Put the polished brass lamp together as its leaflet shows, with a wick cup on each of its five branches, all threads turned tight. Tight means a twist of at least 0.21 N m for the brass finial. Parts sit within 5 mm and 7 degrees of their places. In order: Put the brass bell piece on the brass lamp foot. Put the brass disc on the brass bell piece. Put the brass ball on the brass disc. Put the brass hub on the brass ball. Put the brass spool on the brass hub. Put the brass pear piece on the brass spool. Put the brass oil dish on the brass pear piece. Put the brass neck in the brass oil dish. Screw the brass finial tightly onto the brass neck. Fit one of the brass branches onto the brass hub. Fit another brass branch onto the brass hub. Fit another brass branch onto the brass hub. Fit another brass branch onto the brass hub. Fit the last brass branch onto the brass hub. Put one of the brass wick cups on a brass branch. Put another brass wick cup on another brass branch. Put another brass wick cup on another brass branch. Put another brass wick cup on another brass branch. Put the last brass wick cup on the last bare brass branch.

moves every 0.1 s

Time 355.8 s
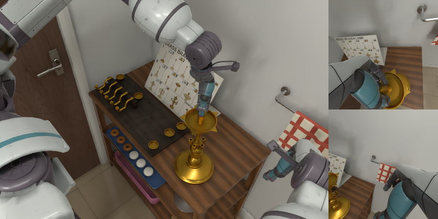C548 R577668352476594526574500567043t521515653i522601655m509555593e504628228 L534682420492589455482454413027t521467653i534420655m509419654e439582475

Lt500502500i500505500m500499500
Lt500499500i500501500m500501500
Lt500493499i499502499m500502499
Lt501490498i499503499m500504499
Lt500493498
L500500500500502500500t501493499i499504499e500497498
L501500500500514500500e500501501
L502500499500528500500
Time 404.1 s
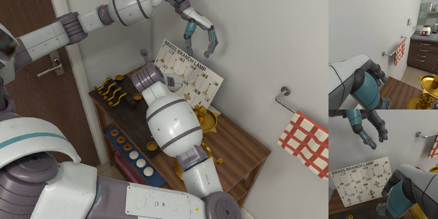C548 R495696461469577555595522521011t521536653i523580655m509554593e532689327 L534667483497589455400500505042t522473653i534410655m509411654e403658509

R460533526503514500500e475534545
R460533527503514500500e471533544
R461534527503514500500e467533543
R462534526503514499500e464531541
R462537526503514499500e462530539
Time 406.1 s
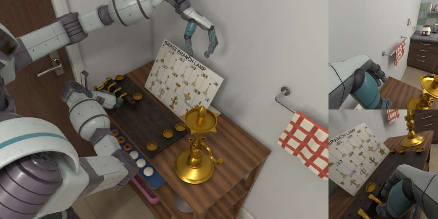C548 R438757506525564572585520452012t521535653i523581655m509554593e457727386 L534667483498589455400500505042t522473653i534410655m509411654e403658509

hold
hold
hold
R500501500
hold
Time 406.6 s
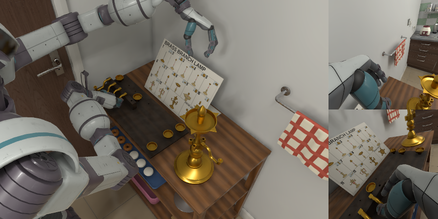C548 R438758507525564572586520452012t521535653i523581655m509554593e458727386 L534667483498589455400500505042t522473653i534410655m509411654e403658509

hold
hold
R502505503499501500500
R503511505
R503514506499501500500
R502514506
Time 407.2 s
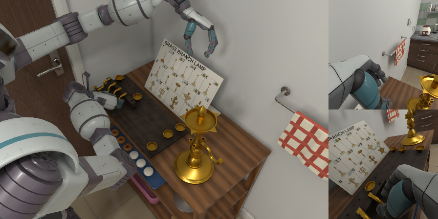C548 R439762508526565571585519451012t521535653i523581655m509554593e456727386 L534667483498589455400500505042t522473653i534410655m509411654e403658509

R502512506
R502510504
R502506502
hold
R500500500
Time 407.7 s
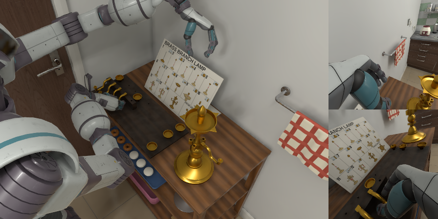C548 R440766510526565571585519451012t521535653i523581655m509554593e454727387 L534667483498589455400500505042t522473653i534410655m509411654e403658509

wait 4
R500499500
Re503498502
hold
hold
hold
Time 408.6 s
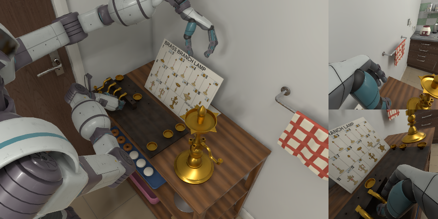C548 R440766510526565571585519451012t521535653i523581655m509554593e455727387 L534667483498589455400500505042t522473653i534410655m509411654e403658509

Rt500504500i500497500
Rt500505500i500496500
Rt500505500i500496500
Rt500505500i500496500
Rt500504500i500496500
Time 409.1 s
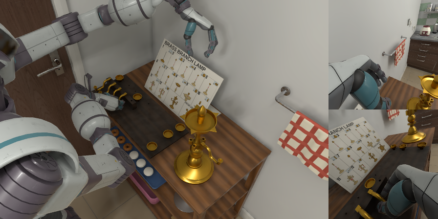C548 R440766510526565571585519451003t521542653i524576655m509554593e455727387 L534667483498589455400500505042t522473653i534410655m509411654e403658509

Rt500504500i500496500
Rt500504500i500495500
Rt500499500i500495500
Rt500502499i500498499
Rt501506498i501496498m500500498
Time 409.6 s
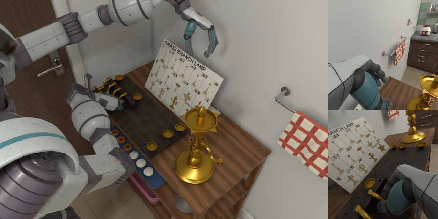C548 R440766510526565571585519451000t521543653i524572655m509554593e455727387 L534667483498589455400500505042t522473653i534410655m509411654e403658509

Rt501511497i501493497m500499496
Ri501492497
Rm500500496
Rm500500496
Rm500500496
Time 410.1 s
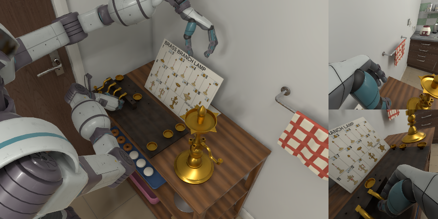C548 R440766510526565571585519451000t521544653i524572654m509554586e455727387 L534667483498589455400500505042t522473653i534410655m509411654e403658509

Rm500500496
hold
Rt502514496i502487496m500500496
Rt502520493i503481493
Rm500501497
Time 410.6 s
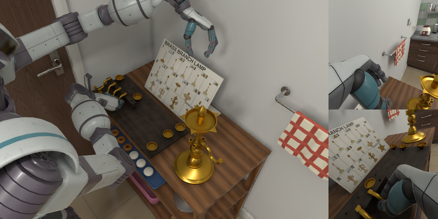C548 R440766510526565571585519451000t521545653i524572654m509554581e455727387 L534667483498589455400500505042t522473653i534410655m509411654e403658509

Rt502520493i503481493
R500499500t503520493m500501498
R500496500
R500494499
R500495499
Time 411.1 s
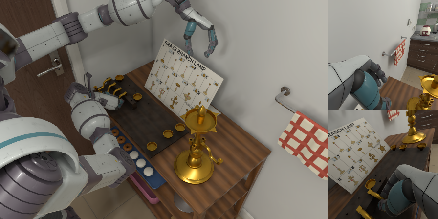C548 R440764510526565571585519451000t521546653i524572655m509555579e455727387 L534667483498589455400500505042t522473653i534410655m509411654e403658509

hold
hold
R499493500
R499487500
R499482499
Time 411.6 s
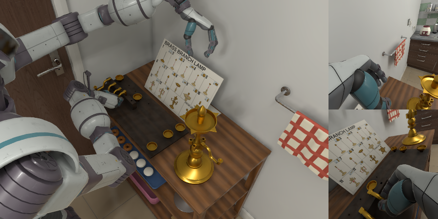C548 R440761510526565571585519451000t521546653i524572655m509555579e455726388 L534667483498589455400500505042t522473653i534410655m509411654e403658509

R500483497e506497502
R507487488e514500493
R516494478500499500500e522505481
R526498468499498500500e531509469
R531499461499497500500
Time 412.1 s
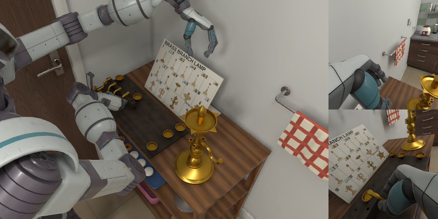C548 R447756499525566571586519452000t520546653i524572655m509555579e464728381 L534667483498589455400500505042t522473653i534410655m509411654e403658509

R533498458500497500500e523518449
R533496457500497501500e506525441
R532494457500497500500e498525439
R532491457500497500500e508515445
R532488458500497500500e522504452
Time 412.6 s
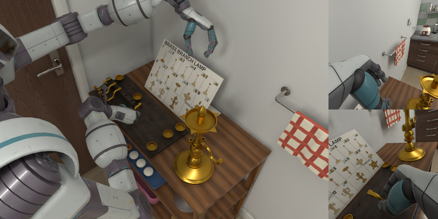C548 R465752476519567572588520458000t520546653i524572655m509555579e472738351 L533667483498589455400500505042t522473653i534410655m509411654e403658509

R533487459500497500500e519502452
R532487459500497500500e501509447
R531484459500497500500e496508447
R530482458500496500500e510499451
R531481459500496500500e523490454
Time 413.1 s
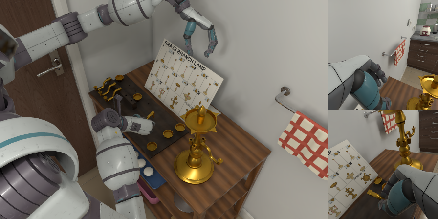C548 R481744454513567573591521464000t520546653i524572655m509555579e478740324 L533666483498589455400500505042t522473653i534410655m509411654e403658509

R532483459499497500500e527486454
R532482460500496500500e527482454
R531481460500496500500e527479453
R530481459499496500500e526476452
R530480460499496500500t505519493e526471451
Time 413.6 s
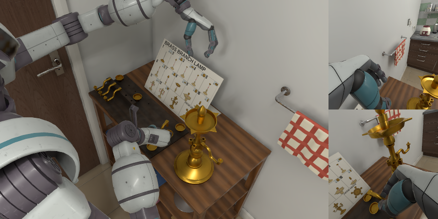C548 R498734433507568573593521471000t520546653i524572655m509555579e492730299 L534667483498589455400500505042t522473653i534410655m509411654e403658509

R531481460499496501500e525466448
R532482459499496501500e523462446
R532483459500496501500e522457445
R531483460500496500500e520452445
R530484461499496500500e517448447
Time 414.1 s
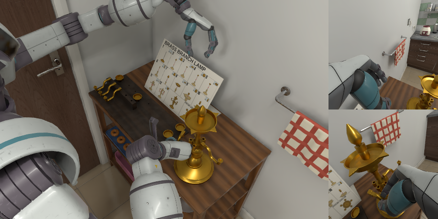C548 R514725412501569573595522478000t521546653i524572655m509555579e505708271 L534667483498589455400500505042t522473653i534410655m509411654e403658509

R527487466499497500500e512450455
R522492474500498501500e508458465
R515498486e504474479
R510504495
R506504500
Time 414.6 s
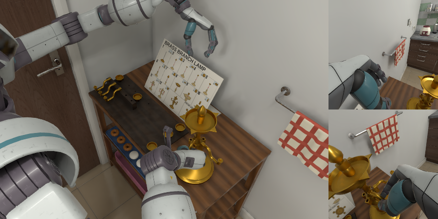C548 R523723402499569572595523480000t521546653i524572655m509555579e508690255 L534667483498589455400500505042t522473653i534410655m509411654e403658509

hold
hold
hold
R499501499499501500500
R498503499498503501500
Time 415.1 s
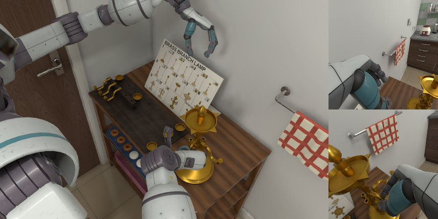C548 R523724402499570572595522479000t521546653i524572655m509555579e508691255 L534667483498589455400500505042t522473653i534410655m509411654e403658509

R498504499499504501500
R499505500
R500506500
hold
hold
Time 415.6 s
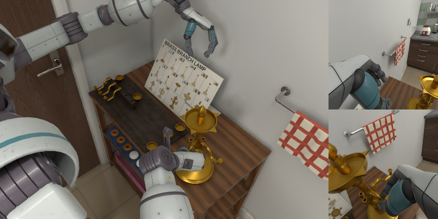C548 R523726402501570572594523476000t521546653i524572655m509555579e507694256 L534667483498589455400500505042t522473653i534410655m509411654e403658509

hold
R500500500499500501500
R501499501497500502500
R501498502495500504500
R501500501495500503500
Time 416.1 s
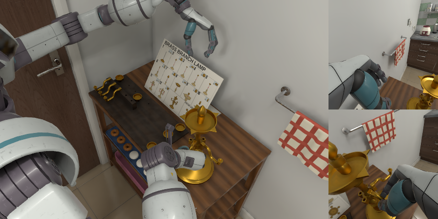C548 R523726402498573568593525475000t521546653i524572655m509555579e508694259 L534667483498589455400500505042t522473653i534410655m509411654e403658509

R500503501
R500506500
R500505500
R500505500
R500506500
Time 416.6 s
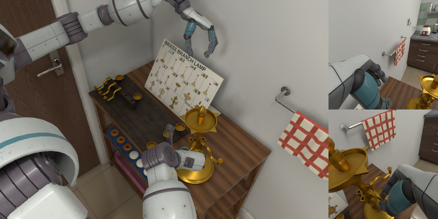C548 R523729402498574567593525475000t521546653i524572655m509555579e508695260 L534667483498589455400500505042t522473653i534410655m509411654e403658509

R500506500
R500504500
hold
hold
hold
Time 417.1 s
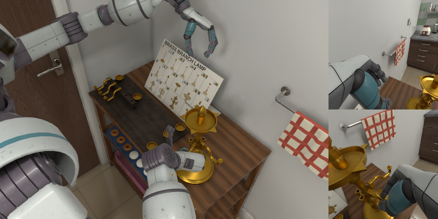C548 R523730402498574567593525475000t521546653i524572655m509555579e508696259 L534667483498589455400500505042t522473653i534410655m509411654e403658509

Le502504499
Le507516493
Le512527487
L501499499e515530483
Le517529481
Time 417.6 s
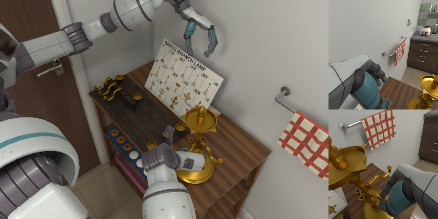C548 R523730402498574567593525475000t521546653i524572655m509555579e508696259 L534667483498589455400500505042t522473653i534410655m509411654e407667504

Le518528479
Rt506519493 L500500500e520527477
Le521526476
Le522523475
Le523521473
